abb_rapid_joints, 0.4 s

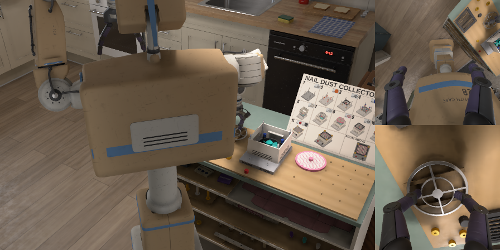R joints 68 29 -113 43 -52 10 -5, 435 -401 24, 0 0 -100, -44 90 0, 65, tips 0 -41 146, 0 41 146. L joints 158 2 -108 93 -70 67 -88, 275 72 559, 0 0 -100, 0 -100 0, 126, tips 0 75 146, 0 -74 147. Torso joints 702. Base. Camera -1074 140 1148, 81 -17 -56, -22 -97 -2
T_ROB_R: MoveAbsJ [68.1,29.5,-112.9,43.0,-52.3,9.6,-5.5], vmax, fine, tool0;
T_ROB_R: g_MoveTo 65.3;
T_ROB_R: Set_thumb [0.0,-41.0,145.8];
T_ROB_R: Set_index [0.0,40.9,146.3];
T_ROB_L: MoveAbsJ [157.9,2.1,-108.0,93.0,-70.4,66.9,-88.2], vmax, fine, tool0;
T_ROB_L: g_MoveTo 126.1;
T_ROB_L: Set_thumb [0.0,74.6,146.0];
T_ROB_L: Set_index [0.0,-74.0,146.6];
Set_torso [702.1];
Set_base [0.0,0.0,0.0];

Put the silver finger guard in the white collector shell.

T_ROB_R: MoveAbsJ [72.6,36.2,-110.2,55.6,-56.7,4.7,-3.0], vmax, fine, tool0;
T_ROB_R: g_MoveTo 50.4;
T_ROB_R: Set_thumb [0.0,-26.2,143.8];
T_ROB_R: Set_index [0.0,18.5,142.4];
T_ROB_L: MoveAbsJ [157.9,2.1,-107.9,93.0,-70.4,66.9,-88.2], vmax, fine, tool0;
Set_base [0.1,0.0,0.0];
